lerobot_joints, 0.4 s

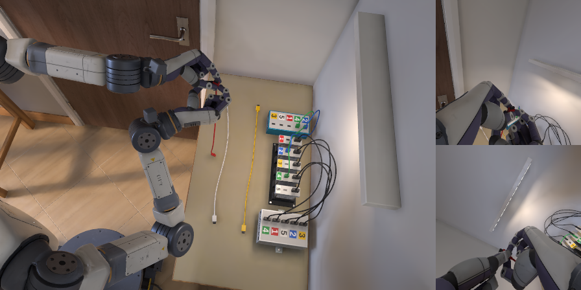R joints 38 21 -21 121 -35 -82 137, 629 -284 1310, 99 7 15, 8 -99 -8, 4, tips 17 32 108, 19 57 109, 7 45 62, -10 43 56, -22 42 51. L joints 106 -6 -85 70 54 -52 111, 619 -278 1321, 18 -75 -64, -98 -9 -17, 0, tips 15 -39 124, 16 -56 125, 7 -45 62, -10 -42 57, -21 -41 51. Torso joints 771. Base. Camera 205 -489 2000, 37 17 -91, 49 -87 4
{"right_j1.pos": 38.3, "right_j2.pos": 21.1, "right_j3.pos": -21.0, "right_j4.pos": 120.7, "right_j5.pos": -35.0, "right_j6.pos": -82.0, "right_j7.pos": 137.1, "right_grip.pos": 5, "right_thumb_x.pos": 16.7, "right_thumb_y.pos": 31.5, "right_thumb_z.pos": 107.9, "right_index_x.pos": 19.0, "right_index_y.pos": 56.6, "right_index_z.pos": 109.0, "right_middle_x.pos": 6.6, "right_middle_y.pos": 45.4, "right_middle_z.pos": 62.5, "right_ring_x.pos": -9.8, "right_ring_y.pos": 43.2, "right_ring_z.pos": 56.0, "right_little_x.pos": -21.9, "right_little_y.pos": 41.9, "right_little_z.pos": 50.5, "left_j1.pos": 105.7, "left_j2.pos": -5.8, "left_j3.pos": -84.6, "left_j4.pos": 69.7, "left_j5.pos": 54.0, "left_j6.pos": -51.7, "left_j7.pos": 110.8, "left_grip.pos": 0, "left_thumb_x.pos": 15.3, "left_thumb_y.pos": -38.6, "left_thumb_z.pos": 123.7, "left_index_x.pos": 16.4, "left_index_y.pos": -56.2, "left_index_z.pos": 125.5, "left_middle_x.pos": 6.6, "left_middle_y.pos": -45.0, "left_middle_z.pos": 62.4, "left_ring_x.pos": -10.2, "left_ring_y.pos": -41.6, "left_ring_z.pos": 56.8, "left_little_x.pos": -21.5, "left_little_y.pos": -41.2, "left_little_z.pos": 51.5, "t1.pos": 770.9, "forward.pos": 0.0, "left.pos": 0.0, "turn_left.pos": 0.0}

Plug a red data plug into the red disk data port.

{"right_j1.pos": 38.3, "right_j2.pos": 21.1, "right_j3.pos": -21.0, "right_j4.pos": 120.7, "right_j5.pos": -35.0, "right_j6.pos": -81.9, "right_j7.pos": 137.1, "right_grip.pos": 19, "right_thumb_x.pos": 16.7, "right_thumb_y.pos": 21.0, "right_thumb_z.pos": 106.9, "right_index_x.pos": 17.3, "right_index_y.pos": 70.2, "right_index_z.pos": 108.1, "right_middle_x.pos": 6.6, "right_middle_y.pos": 44.3, "right_middle_z.pos": 67.5, "right_ring_x.pos": -9.8, "right_ring_y.pos": 41.3, "right_ring_z.pos": 59.0, "right_little_x.pos": -21.9, "right_little_y.pos": 39.9, "right_little_z.pos": 54.5, "left_j1.pos": 105.7, "left_j2.pos": -5.7, "left_j3.pos": -84.6, "left_j4.pos": 69.7, "left_j5.pos": 54.1, "left_j6.pos": -51.7, "left_j7.pos": 110.7, "left_grip.pos": 0, "left_thumb_x.pos": 17.2, "left_thumb_y.pos": -58.4, "left_thumb_z.pos": 115.8, "left_index_x.pos": 20.0, "left_index_y.pos": -35.2, "left_index_z.pos": 116.5, "left_middle_x.pos": 6.6, "left_middle_y.pos": -45.2, "left_middle_z.pos": 62.1, "left_ring_x.pos": -10.2, "left_ring_y.pos": -42.6, "left_ring_z.pos": 55.8, "left_little_x.pos": -21.3, "left_little_y.pos": -41.8, "left_little_z.pos": 50.7, "t1.pos": 770.9, "forward.pos": 0.0, "left.pos": 0.0, "turn_left.pos": 0.0}
